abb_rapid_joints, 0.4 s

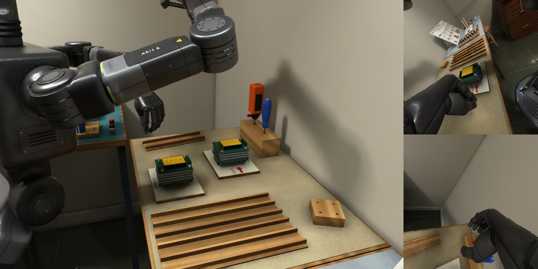R joints 113 33 -83 88 83 -78 37, 564 -106 331, 1 0 -100, 94 33 1, 48, tips 15 16 124, 21 79 126, 4 79 125, -12 78 122, -27 80 109. L joints 90 23 -88 112 94 -55 -12, 335 -72 124, 0 0 -100, 15 99 0, 0, tips 14 -41 125, 21 -51 126, 4 -52 125, -13 -51 122, -27 -53 109. Torso joints 258. Base. Camera -208 -830 529, 66 62 -42, 69 -73 0
T_ROB_R: MoveAbsJ [113.1,33.4,-82.9,88.0,82.8,-77.8,37.3], vmax, fine, tool0;
T_ROB_R: g_MoveTo 47.7;
T_ROB_R: Set_thumb [15.0,16.0,124.5];
T_ROB_R: Set_index [21.1,78.7,125.6];
T_ROB_R: Set_middle [4.0,78.8,125.5];
T_ROB_R: Set_ring [-12.5,78.2,121.9];
T_ROB_R: Set_little [-27.4,79.7,109.1];
T_ROB_L: MoveAbsJ [90.0,22.9,-88.3,111.9,93.8,-54.9,-12.2], vmax, fine, tool0;
T_ROB_L: g_MoveTo 0.0;
T_ROB_L: Set_thumb [14.1,-40.7,125.1];
T_ROB_L: Set_index [20.9,-50.9,125.8];
T_ROB_L: Set_middle [4.2,-51.6,125.4];
T_ROB_L: Set_ring [-12.6,-50.7,121.8];
T_ROB_L: Set_little [-27.3,-52.5,109.1];
Set_torso [257.9];
Set_base [0.0,0.0,0.0];

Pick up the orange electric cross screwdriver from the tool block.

T_ROB_R: MoveAbsJ [111.1,31.3,-87.0,79.7,74.8,-78.6,47.7], vmax, fine, tool0;
T_ROB_R: g_MoveTo 66.1;
T_ROB_R: Set_thumb [15.2,6.6,124.4];
T_ROB_R: Set_index [21.1,87.7,125.5];
T_ROB_R: Set_middle [4.0,87.7,125.4];
T_ROB_R: Set_ring [-12.5,87.3,121.8];
T_ROB_R: Set_little [-27.3,89.4,108.7];
T_ROB_L: Set_thumb [15.0,-43.7,124.4];
T_ROB_L: Set_index [20.7,-50.8,125.7];
T_ROB_L: Set_middle [4.1,-51.7,125.5];
T_ROB_L: Set_ring [-12.6,-50.1,121.7];
T_ROB_L: Set_little [-27.2,-52.4,109.1];
